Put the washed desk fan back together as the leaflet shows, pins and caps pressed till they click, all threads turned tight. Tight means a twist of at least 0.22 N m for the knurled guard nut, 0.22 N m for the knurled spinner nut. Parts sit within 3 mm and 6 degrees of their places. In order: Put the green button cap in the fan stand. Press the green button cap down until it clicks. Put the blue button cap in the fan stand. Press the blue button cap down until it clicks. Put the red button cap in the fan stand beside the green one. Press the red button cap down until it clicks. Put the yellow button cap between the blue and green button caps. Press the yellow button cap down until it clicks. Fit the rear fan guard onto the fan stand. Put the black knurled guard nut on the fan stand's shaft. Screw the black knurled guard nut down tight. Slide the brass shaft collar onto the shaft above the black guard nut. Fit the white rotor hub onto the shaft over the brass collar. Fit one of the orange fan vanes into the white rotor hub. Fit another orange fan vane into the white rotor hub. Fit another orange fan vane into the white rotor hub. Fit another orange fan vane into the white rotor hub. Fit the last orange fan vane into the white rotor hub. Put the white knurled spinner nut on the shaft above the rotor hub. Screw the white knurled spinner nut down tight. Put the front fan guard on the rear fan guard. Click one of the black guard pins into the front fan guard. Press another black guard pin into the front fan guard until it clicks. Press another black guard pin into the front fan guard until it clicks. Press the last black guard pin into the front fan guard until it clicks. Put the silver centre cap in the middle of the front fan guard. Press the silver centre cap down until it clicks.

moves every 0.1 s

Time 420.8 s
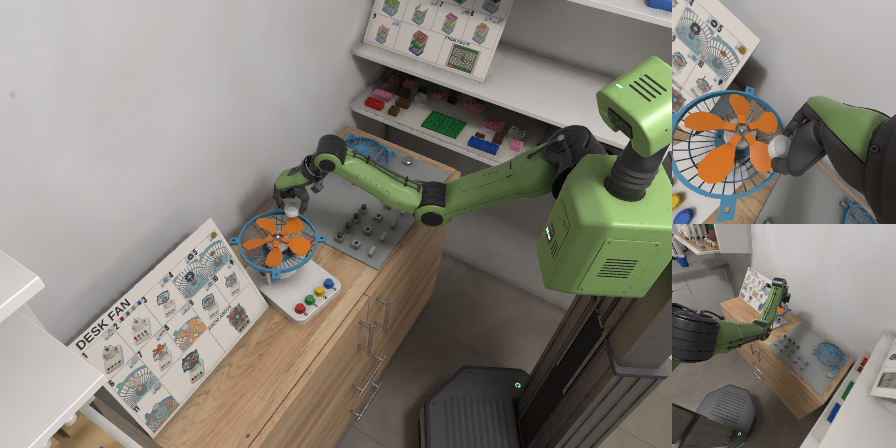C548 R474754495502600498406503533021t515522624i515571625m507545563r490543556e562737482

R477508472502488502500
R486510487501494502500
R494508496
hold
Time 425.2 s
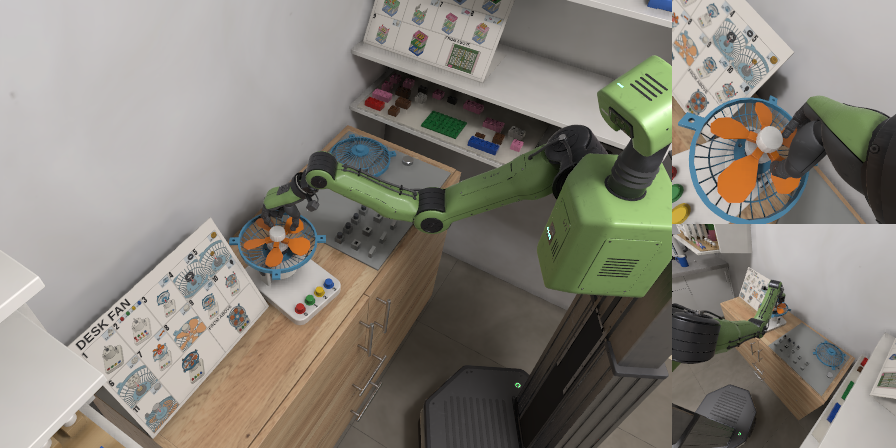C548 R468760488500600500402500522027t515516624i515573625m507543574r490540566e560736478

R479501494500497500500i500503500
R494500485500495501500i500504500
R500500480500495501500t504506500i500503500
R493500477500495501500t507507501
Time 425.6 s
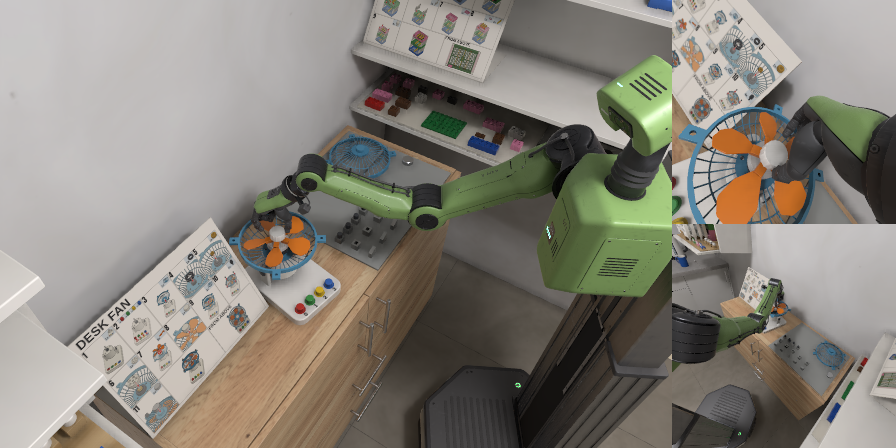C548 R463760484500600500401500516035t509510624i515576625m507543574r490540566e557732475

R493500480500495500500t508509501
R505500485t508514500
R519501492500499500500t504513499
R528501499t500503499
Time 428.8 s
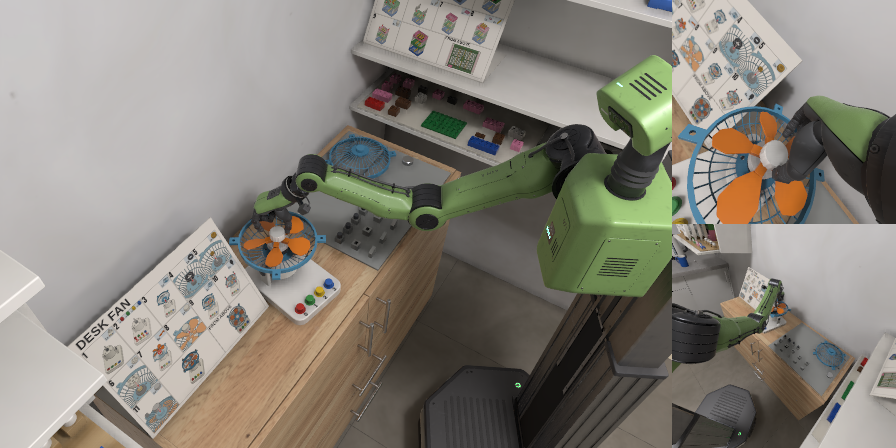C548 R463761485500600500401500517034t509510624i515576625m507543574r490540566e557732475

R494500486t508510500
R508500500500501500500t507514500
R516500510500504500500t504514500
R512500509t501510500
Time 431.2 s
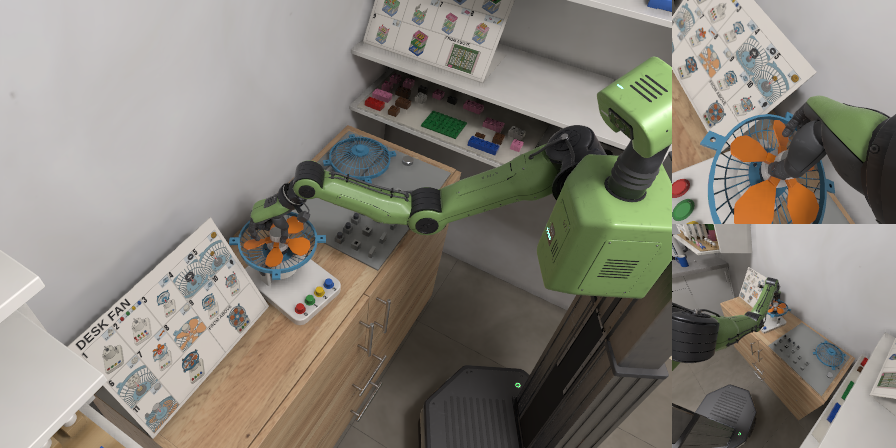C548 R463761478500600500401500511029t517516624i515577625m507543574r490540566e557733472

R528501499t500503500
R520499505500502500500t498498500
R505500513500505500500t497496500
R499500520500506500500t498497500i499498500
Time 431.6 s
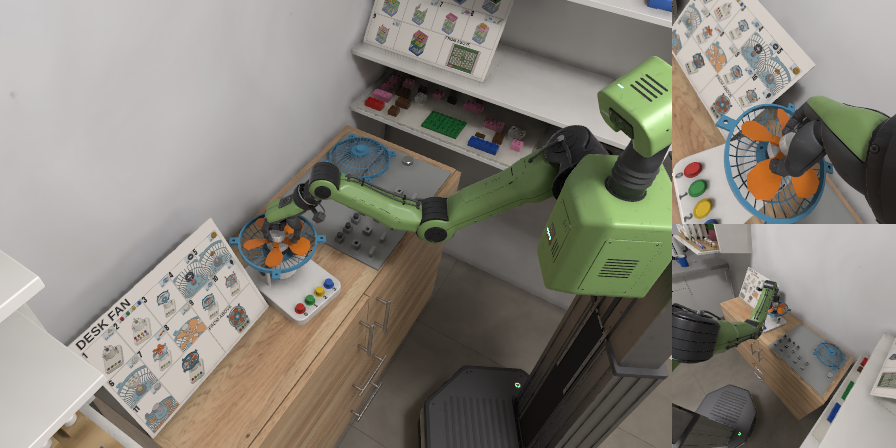C548 R470761478500600500401500512028t517519624i517580626m507543574r490540566e562739473

R506500524500507500500i498496499
R507500522500506499500i498494499
R495500518500504499500i499491499
R480499509500502500500i500492500
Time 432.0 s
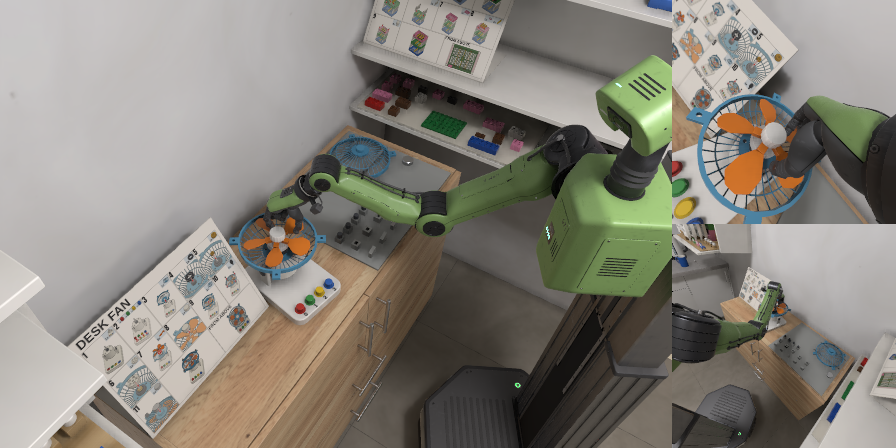C548 R470761488500600500402500521029t515516624i515577625m507543574r490540566e562738477

R472500502500499500500i500499500
R479501494500497500500i500502500
R495500485500496501500
R500499479500495501500
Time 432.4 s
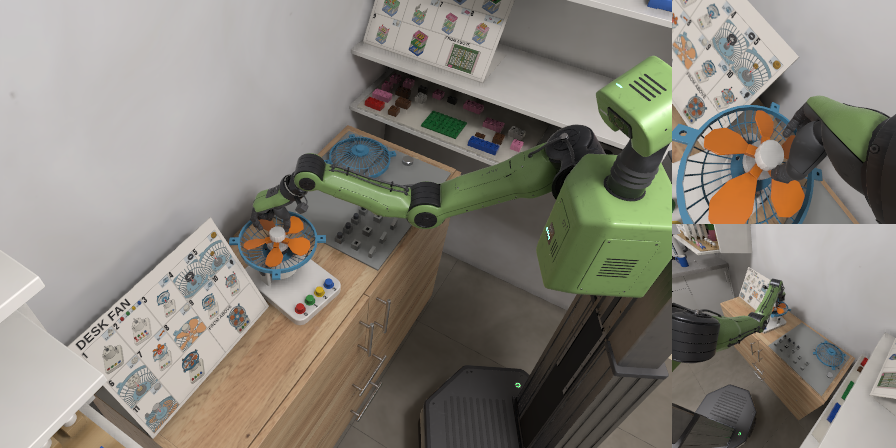C548 R463761486500600500402500518034t509511624i515577625m507543574r490540566e557732476

R493500477500494500500t507507500
R493499480500495500500t508509500
R506499485500497501500t507514500
R520500493t504513500
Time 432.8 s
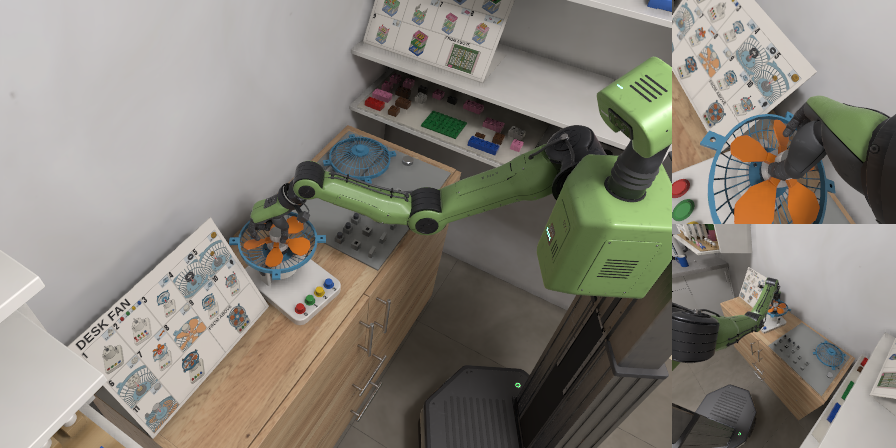C548 R462761478500600500401500511029t517516624i515577625m507543574r490540566e557733472

R528501499t500503500
R521499505500502500500t498498500
R505500513500504500500t497496500
R499501520500506499500i500496500
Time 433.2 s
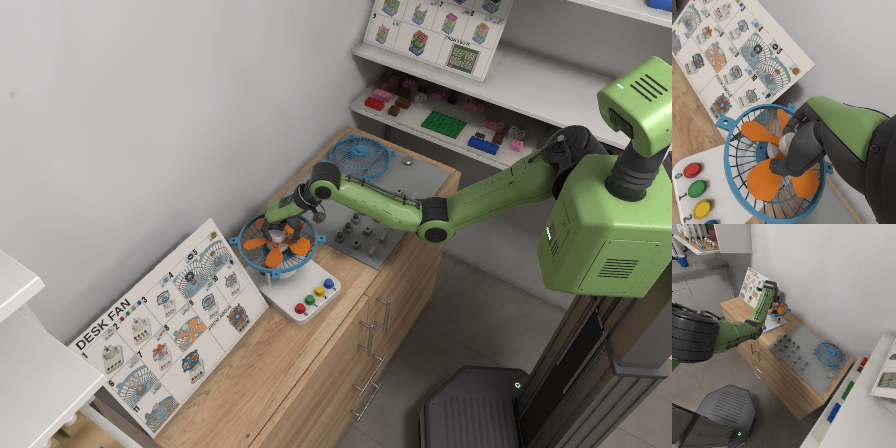C548 R470761479499600500401499513029t516518624i516581625m507543574r490540566e562740473

R506501523500507499500t499498500i499495500
R507500521500506500500i499493500
R495499518500504500500
R480499510i500491500
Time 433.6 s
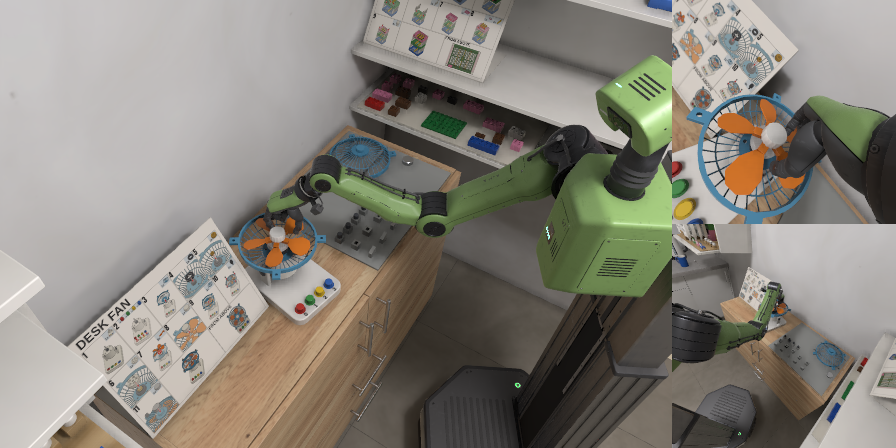C548 R470761488500600500402500521029t515516624i515577625m507543574r490540566e562739477

R472500502500499500500i500499500
R479501493500497500500i500502500
R495500485500496500500
R500499479500495501500t504506500
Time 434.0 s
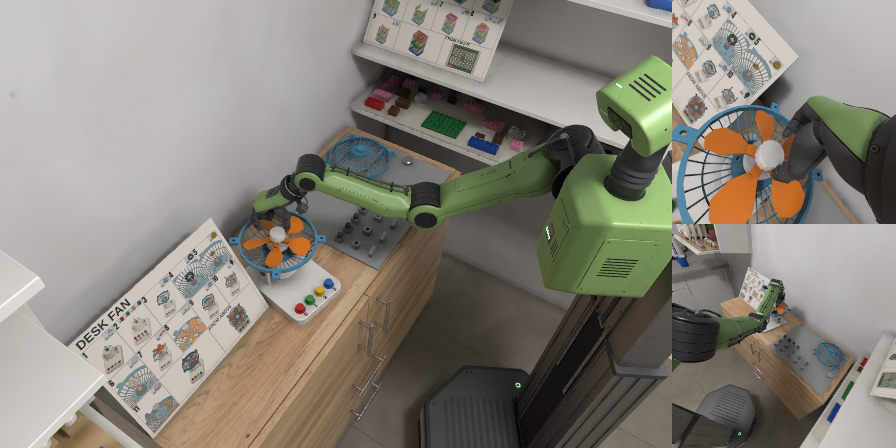C548 R462761487501600500402500519034t510510624i515576625m507543574r490540566e557732476

R493500477500494501500t507508500
R493499480500495500500t508510500
R506499485500497500500t507514500
R520500493t504513500
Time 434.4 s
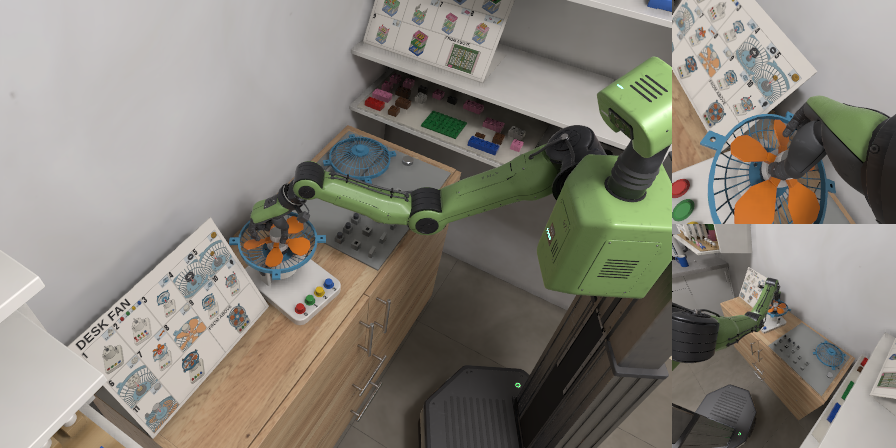C548 R462761479500600500401500511032t516514624i515577625m507543574r490540566e557733472

R528501499t500503500
R520499505500502500500t498497500
R505500513500504500500
R499501520500506500500t498496500
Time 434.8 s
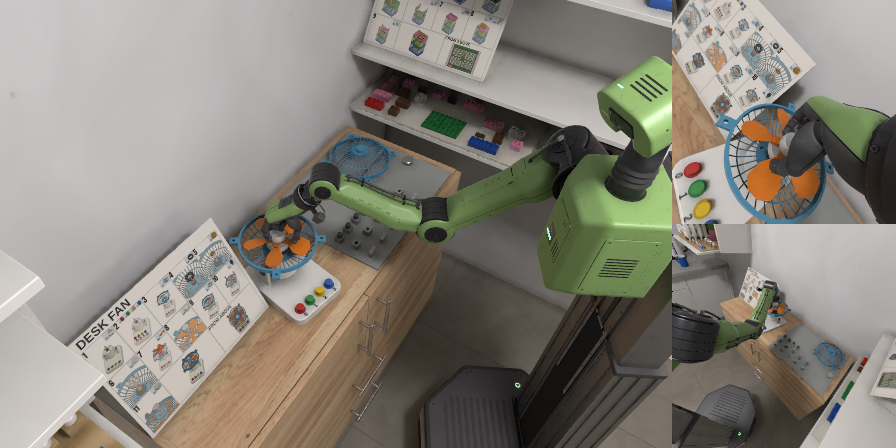C548 R470761479500600500401500513029t516518624i516581626m507543574r490540566e562739473

R506500523500507500500i499496500
R507499521500506500500t499499500i499494499
R495499518500504499500
R480499510i500492499
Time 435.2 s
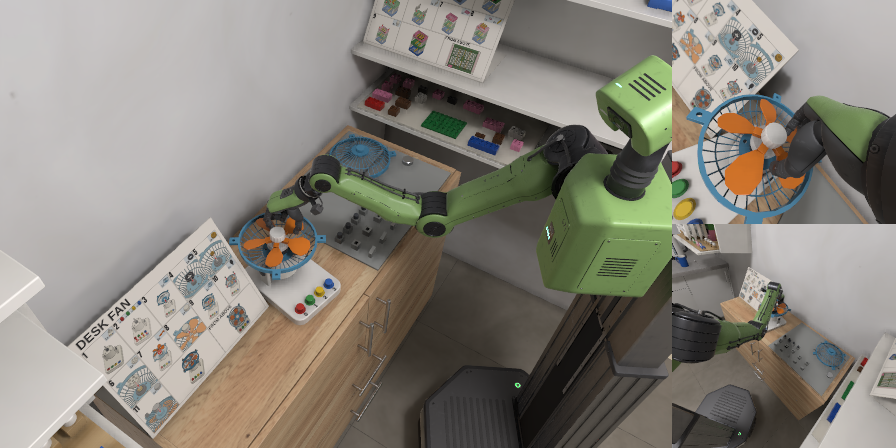C548 R471762487500600500402500520030t515516624i515579625m507543574r490540566e562739477

R472500502500499500500i500499500
R479501493500497500500i500501501
R495500485500496501500i500502501
R500500479500495501500t504506500
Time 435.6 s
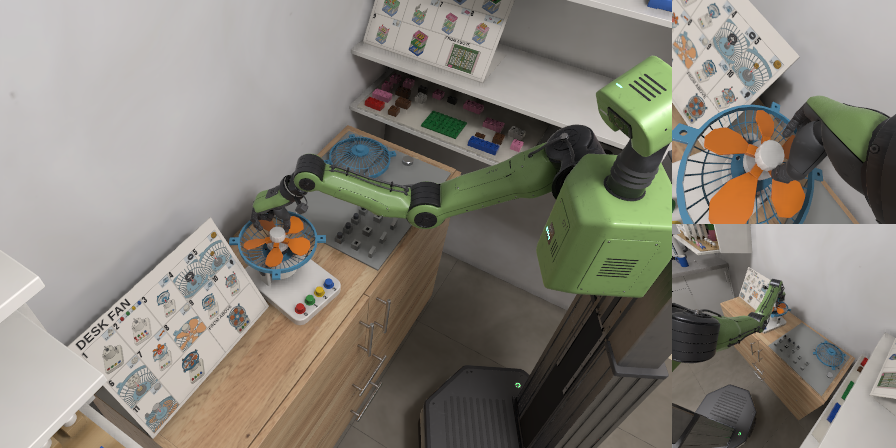C548 R463762486500600500402500518034t509511624i515577626m507543574r490540566e557732476

R493500477500494501500t508507501
R494499485t509509501
R508499500500501500500t508514500
R517500510500504500500t503514499
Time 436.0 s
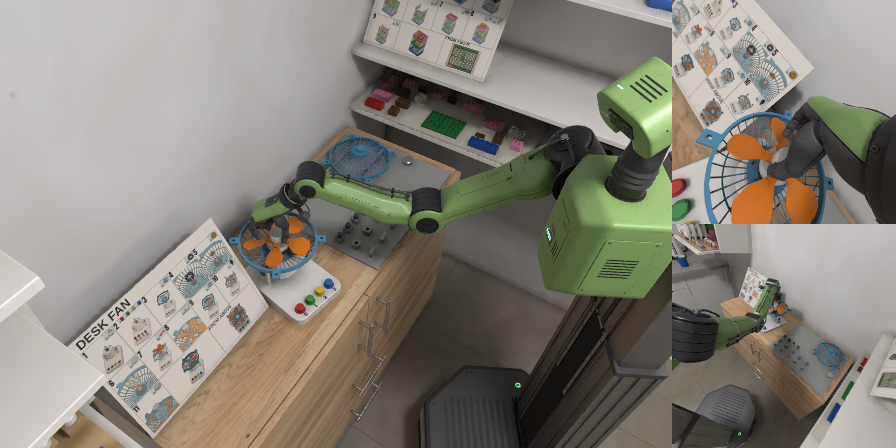C548 R462762480500600500401500513034t517511625i515577626m507543574r490540566e557733474

R513500509t501510499
Rt498506499
Rt497503500
Rt496501500
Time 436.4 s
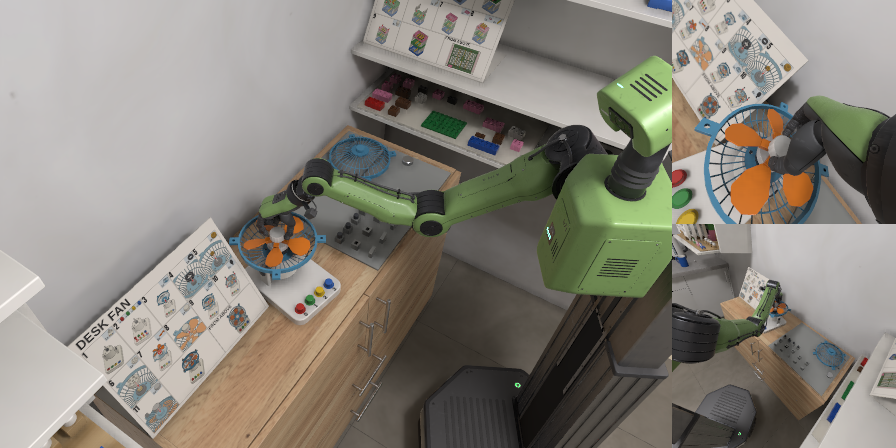C548 R466762483500600500401500516024t519521624i515577626m507543574r490540566e560736475

R505500495500499500500t496500500
R514499487500497500500t497500500
R514499489t498497500
R504499502500501500500t500496500
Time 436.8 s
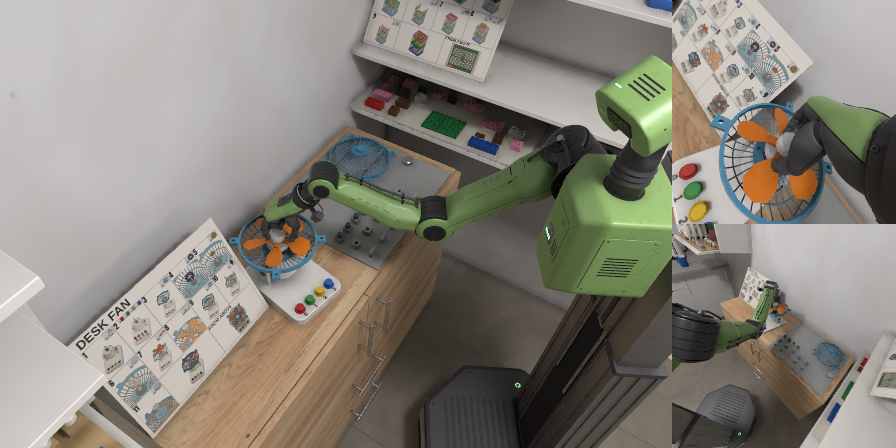C548 R470761479499600500401499513028t515520624i514583626m507543574r490540566e562740473

R501500515500505499500t500496500i501494499
R507500521500506499500i500493499
R506500521500506500500i500491499
R494499518500504500500i500489499
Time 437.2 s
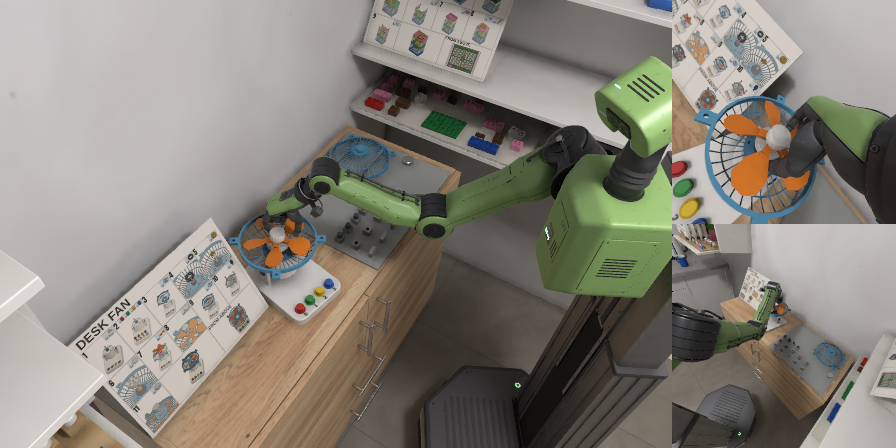C548 R471762486500600500402500520031t515517624i515581625m507543574r490540566e563740477

R481498510i500491499
R473499502500499500500i500499500
R480501493500497500500i500503501
R495500486500496501500i500504501
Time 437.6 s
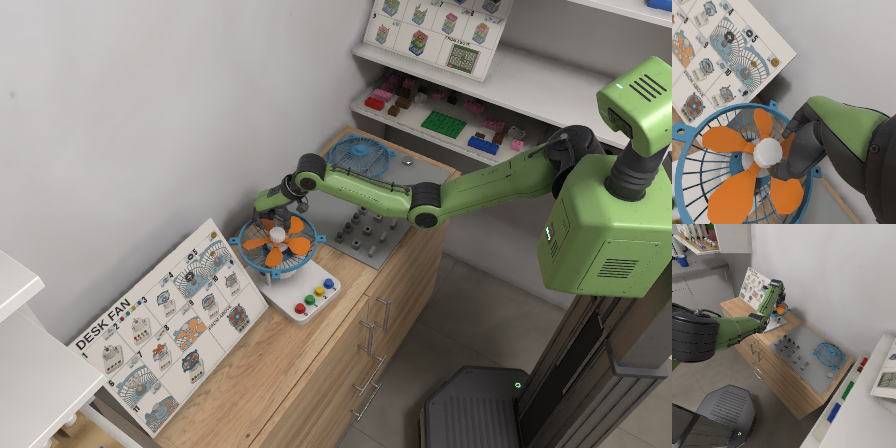C548 R463762488501600500402501520033t511511624i515575625m507543574r490540566e557732477

R500500480500495501500t504506500
R493500477500494500500t508507500
R493500480500495500500t509509500
R506500485500497501500t508514500
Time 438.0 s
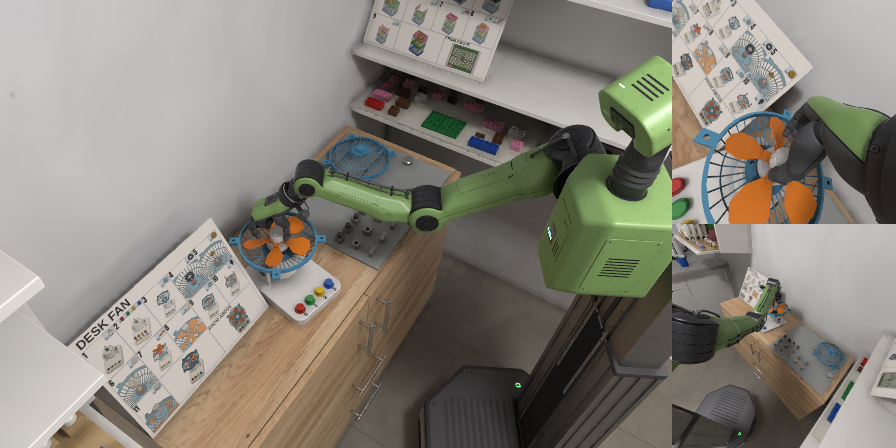C548 R462761479501600500401501512036t515509624i515577625m507543574r490540566e556731473

R520501493t504513500
R528500499t500503500
R521499505500502500500t497497500
R505500513500504500500
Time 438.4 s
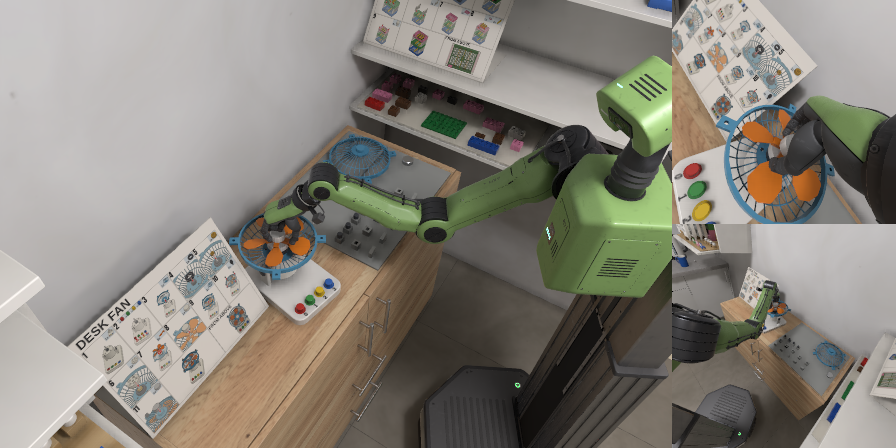C548 R470761478499600500401499512027t517520624i516580626m507543574r490540566e562740472

R499501520500506499500
R506501523500507499500i499495499
R506500522500506499500
R494499517500504500500i499491499
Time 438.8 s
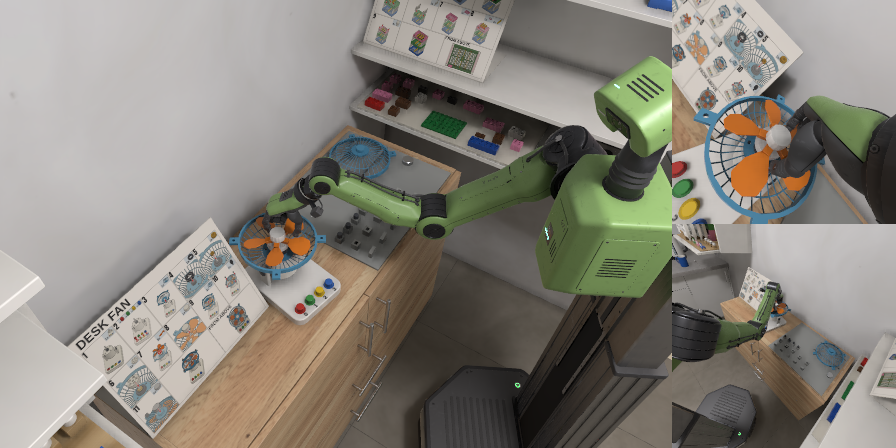C548 R471762485500600500402500519031t515517624i515583625m507543574r490540566e563740477

R480498509i499492500
R473500502500500500500i500499500
R480501494500497500500i500502500
R495500485500495500500
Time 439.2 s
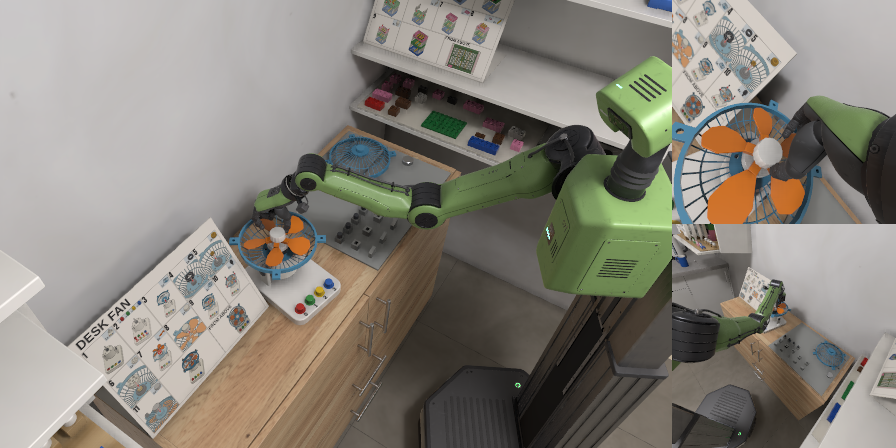C548 R463762488501600500402501520034t512511624i515575625m507543574r490540566e557732477

R500499479500494501500
R493500477500494501500t507507500
R494499486t508510500
R508499500500502500500t507514500
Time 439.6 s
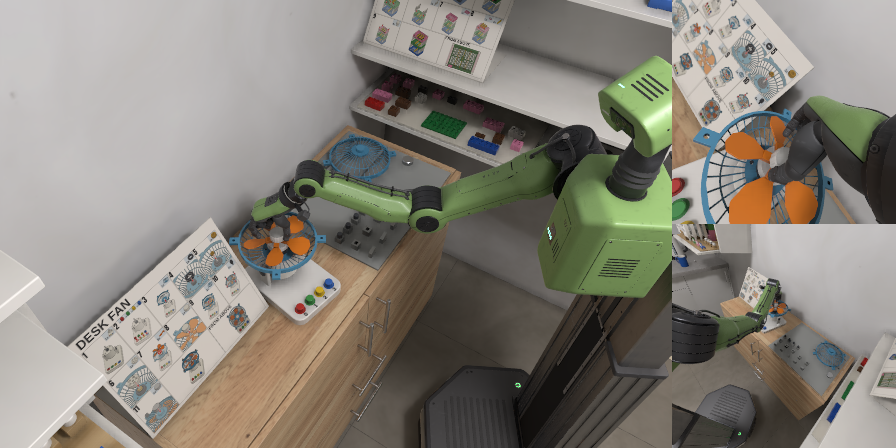C548 R462762480500600500401500512037t515509624i515577625m507543574r490540566e556732473

R516500510499504500500t503514500
R512500509t501510499
Rt498506499
R501500500500500500500
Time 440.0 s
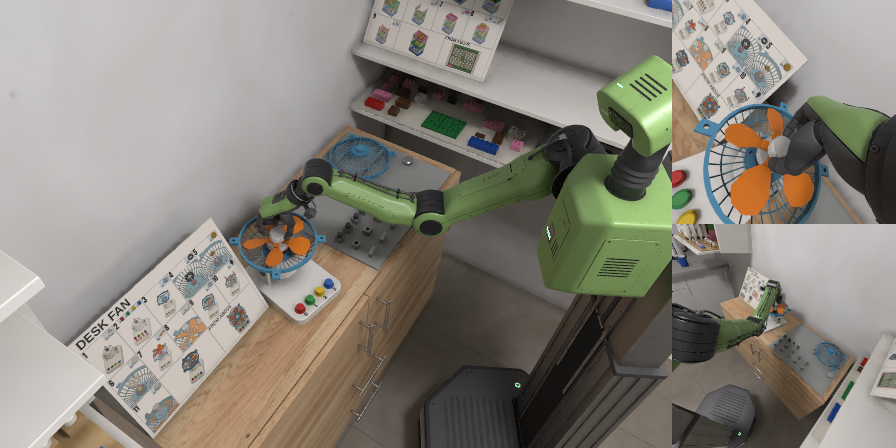C548 R466762483500600500401500516025t519521624i515577625m507543574r490540566e559736475

Rt497502500
Rt497501500
R505499496500499500500t496500500
R513499486500496500500t496499500
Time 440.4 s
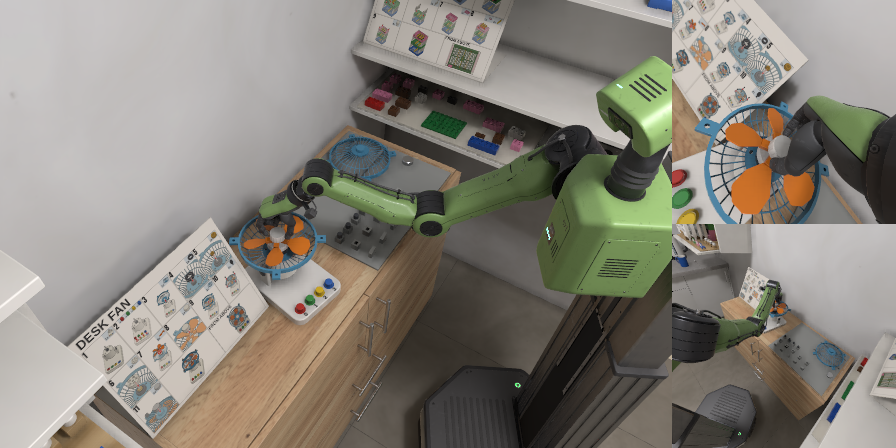C548 R466762483500600500401500516025t517520624i515577625m507543574r490540566e560737475

R513500487t498497500
R504500502500501500500t500496500i501497500
R501500515500505499500
R508500521500507499500t501498500i500493500
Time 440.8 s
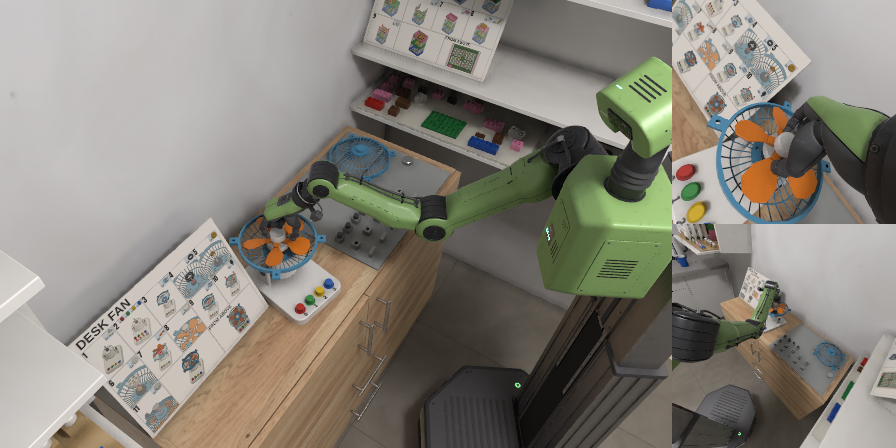C548 R469761481499600500401499515030t514518624i516582625m507543574r490540566e562739474

R506501521500506500500i500492500
R494501517500504500500i500489500
R480499510i500490500
R473499502500499500500i500499500
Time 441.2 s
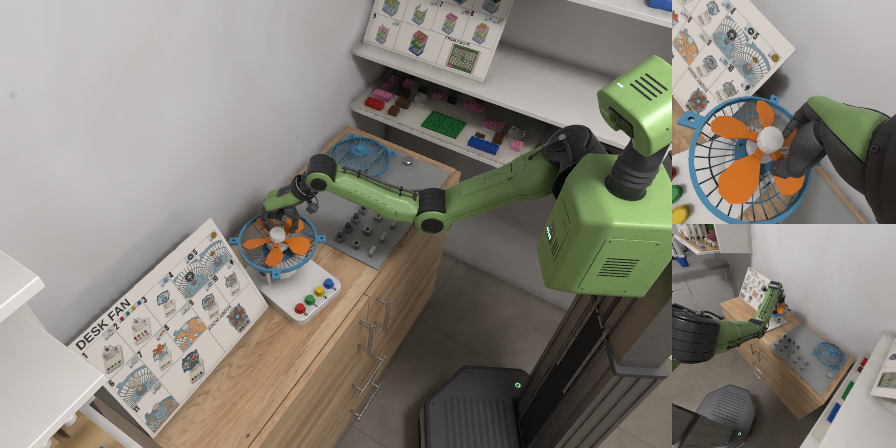C548 R467762488500600500402500522027t515517624i515574625m507543574r490540566e560736478

R480500494500497500500i500503500
R495500485500496500500i500504500
R500500480500495501500t504507500
R493500477500494501500t508508501
